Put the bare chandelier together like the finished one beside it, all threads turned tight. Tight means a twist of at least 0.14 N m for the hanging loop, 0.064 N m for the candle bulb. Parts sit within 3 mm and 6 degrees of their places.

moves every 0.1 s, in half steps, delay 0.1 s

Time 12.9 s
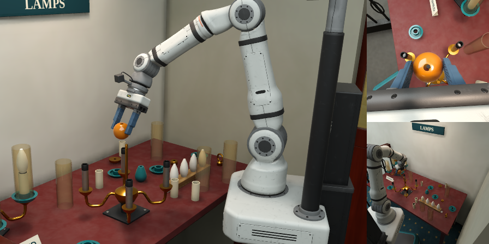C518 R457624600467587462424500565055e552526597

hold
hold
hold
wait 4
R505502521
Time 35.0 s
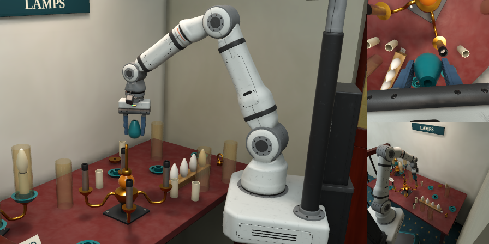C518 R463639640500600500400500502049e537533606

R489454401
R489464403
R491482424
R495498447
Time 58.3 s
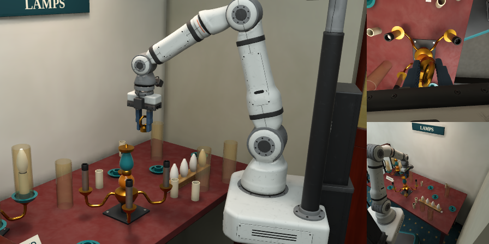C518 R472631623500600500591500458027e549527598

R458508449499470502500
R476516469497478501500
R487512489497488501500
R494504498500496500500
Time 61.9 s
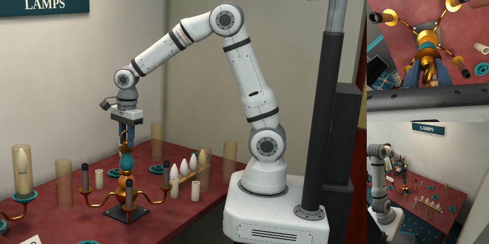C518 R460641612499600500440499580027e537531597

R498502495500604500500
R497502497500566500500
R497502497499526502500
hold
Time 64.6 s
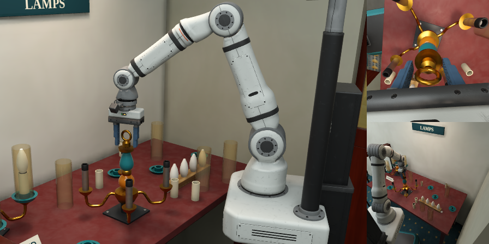C518 R460641612500600500400500504054e537531597

R500500500500390500500
R500500500500390500500
R500498500500388500500
R500498500500388500500
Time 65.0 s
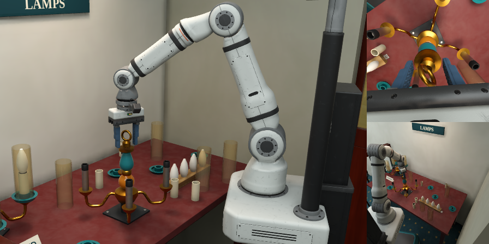C518 R460641612500600500429500429054e537531597

R500500500500388500500
R500500500500390500500
R500500500500390500500
R500500500500388500500
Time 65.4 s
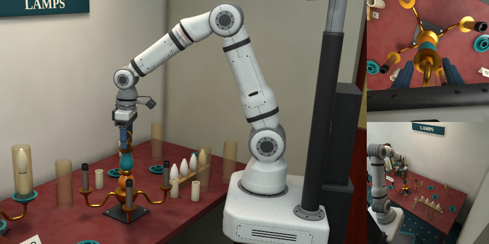C518 R460641612500600500493500400054e537531597

R500500500500388500500
R500500500500388500500
R500500500500390500500
R500500500500390500500
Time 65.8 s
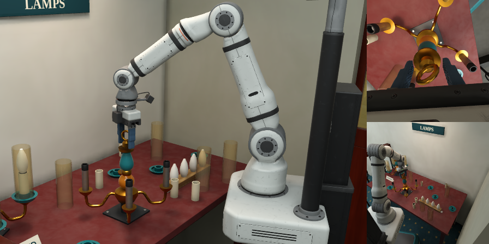C518 R460641612500600500569500428054e536531597

R500500500500388500500
R500498500500388500500
R500498500500390500500
R500500500500390500500
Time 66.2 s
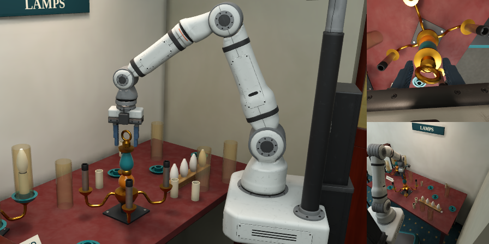C518 R460641612500600500599500511054e536532597

R500500500500388500500
R500500500499388502500
R503498499499396502465
R502500501500432500500
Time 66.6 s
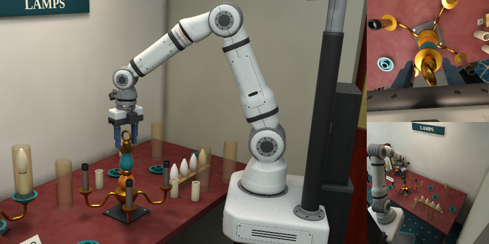C518 R460641612500600500560500580054e537531597

R500500500500472500500
R500500500500492500500
R500500500500502500500
R501500498500544500500
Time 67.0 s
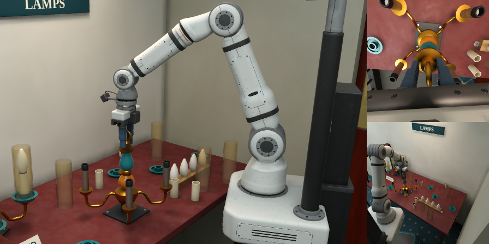C518 R460641612500600500541500591027e536531597

R499500497500588500500
R499500497500610500500
R499500497500614500500
R499500497500614500500
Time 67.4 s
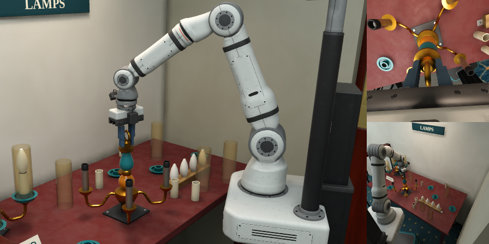C518 R460641612500600500586500551027e536531597

R499500497500614500500
R499500497500614500500
R499500497500614500500
R499500497500614500500
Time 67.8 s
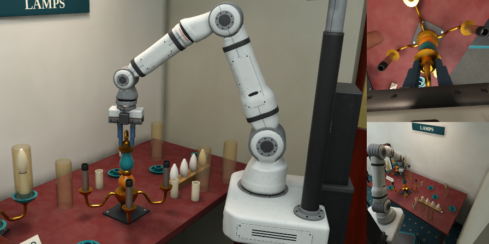C518 R460641612500600500598500481027e536532597

R501500498500614500500
R501500498500616500500
R501500498500616500500
R501500498500614500500
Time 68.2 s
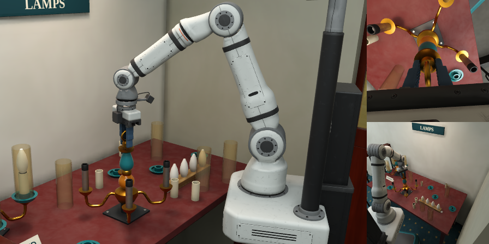C518 R460641612500600500552500415027e536531597

R501500498500614500500
R501500498500614500500
R501500498500614500500
R501500498500616500500
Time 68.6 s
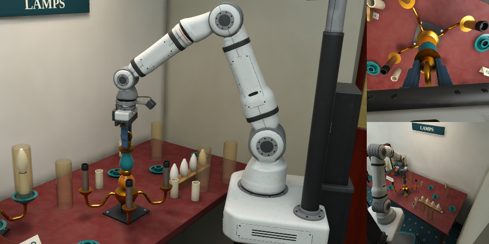C518 R460641612500600500472500404027e536531597

R501500498500616500500
R501500496500614500500
R501500496500614500500
R501500496500614500500
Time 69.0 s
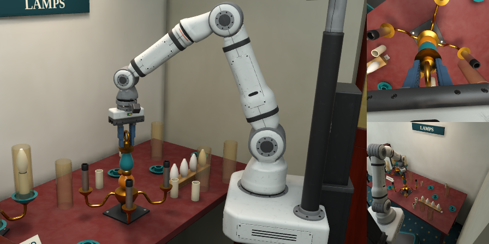C518 R460641612500600500410500456027e537531597

R501500496500614500500
R501500496500614500500
R500500496500614500500
R500500496500616500500
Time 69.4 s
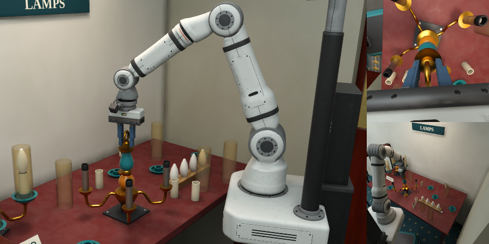C518 R460641612500600500407500537027e537531597

R500500496500616500500
R500500496500614500500
R500500496500606500500
R500500496500568500500
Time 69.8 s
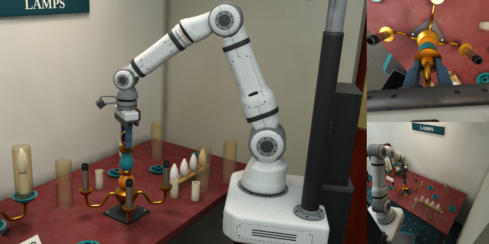C518 R460641612500600500465500594027e536532597

R500500496500528500500
hold
hold
R501500498
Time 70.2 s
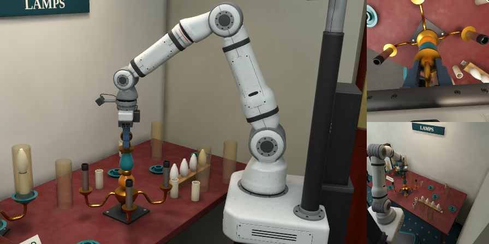C518 R460641612500600500494500600027e536532597

hold
hold
hold
R500500500
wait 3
R500500500500500500527
R501500498500498500500
R499500497500496500500
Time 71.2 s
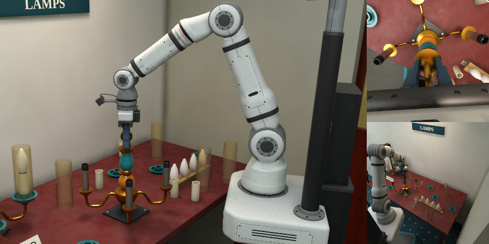C518 R460641612500600500495500600028e536532597

R499498497500494500500
R501498498500488500500
R500500500500452500500
R500500500500412500500
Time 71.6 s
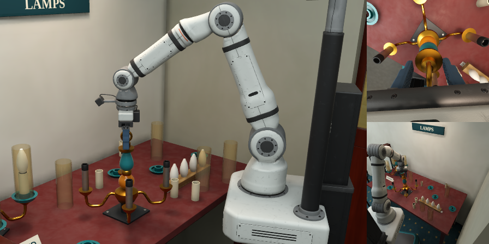C518 R460641611500600500485500599054e536532597

R500500500500392500500
R502500501500390500500
R502500501498390499500
R500500500498390499500
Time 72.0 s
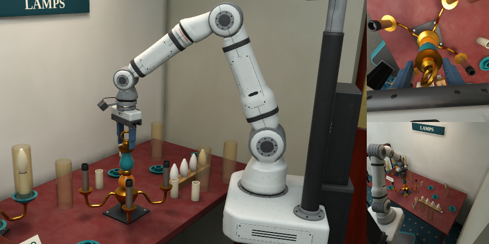C518 R460641612500600501426500568054e536532597

R500500500500388500500
R500498500500388500500
R500498500500390500500
R500500500500390500500
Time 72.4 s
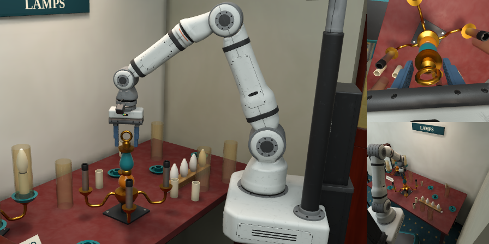C518 R460641612500600500400500492054e536532597

R500500500500390500500
R500500500498390499500
R500500500498388499500
R500500500500388500500
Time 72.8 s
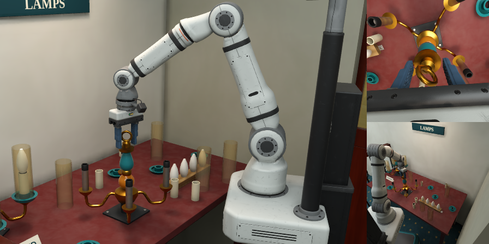C518 R460641612500600500446500416054e536532597

R500500500500390500500
R500500500500390500500
R499500502500390500500
R500498500500388500500
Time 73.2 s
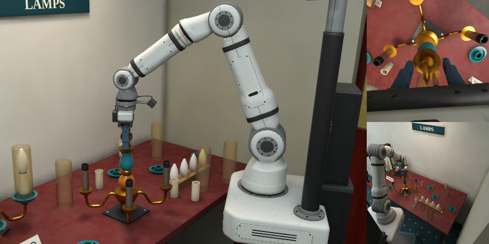C518 R460641612500600500525500403054e536532597

R500498500500388500500
R500500500500390500500
R500500500500390500500
R501500498500390500500
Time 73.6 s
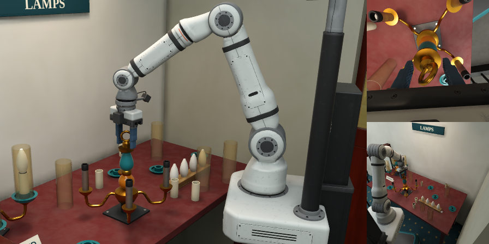C518 R460641612500600500582500443054e536532597

R500500500499390502500
R500500500500388500500
R502498501500388500500
R501500498500390500500
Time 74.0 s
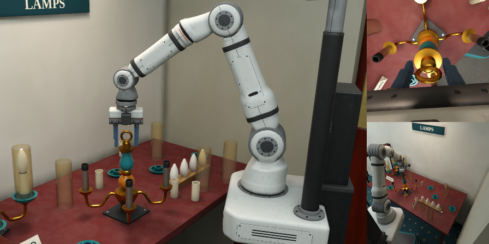C518 R460641612500600500598500521054e536532597

R500500500500390500500
R500500500500396500465
R500500500500432500500
R502500501500472500500
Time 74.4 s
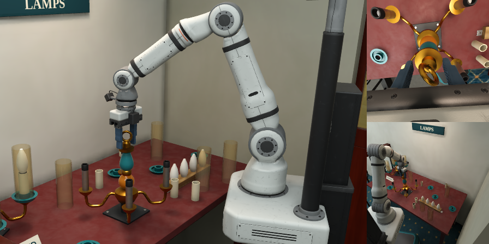C518 R460641612500600500553500585054e536532597

R500500500500492500500
R500498500500504500500
R500498500500544500500
R499498497500586500500
